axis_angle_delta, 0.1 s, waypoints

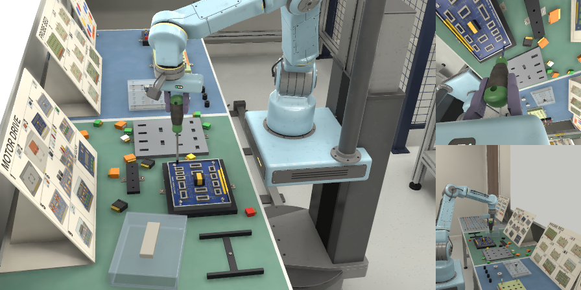R 459 264 194, -1 -3 -100, 96 -27 0, 31. Base. Camera 562 1447 852, -16 -83 -54, -99 16 4

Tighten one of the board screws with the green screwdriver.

position: 0.0 0.1 0.5; rotation: 0.75 0.47 0.46 0.1; gripper: 0.0
base: 0.0 0.0 0.0
